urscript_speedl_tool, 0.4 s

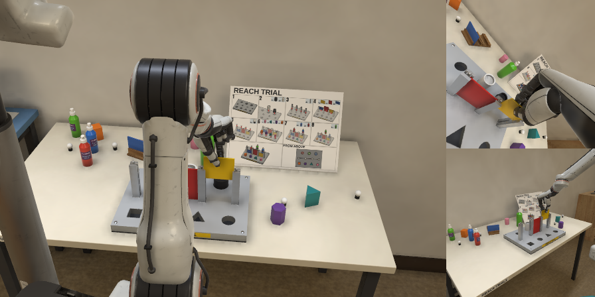R -6 775 1104, 28 96 7, 8 -9 99, 0, tips 20 53 176, 32 71 178, 8 72 178, -14 61 79, -31 60 72. Base. Camera 1736, 1 56 83, 100 -2 0

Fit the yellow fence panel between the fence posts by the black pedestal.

speedl(in_tool([0.033, -0.012, 0.121, -0.02, -0.01, -0.02]), a=5)
rq_move(255)
set_thumb([0.000, 0.000, 0.000])
set_index([0.000, 0.000, 0.000])
set_middle([0.000, 0.000, 0.000])
set_ring([0.000, 0.000, 0.000])
set_little([0.000, 0.000, 0.000])
set_base([0.000, 0.000, 0.000])
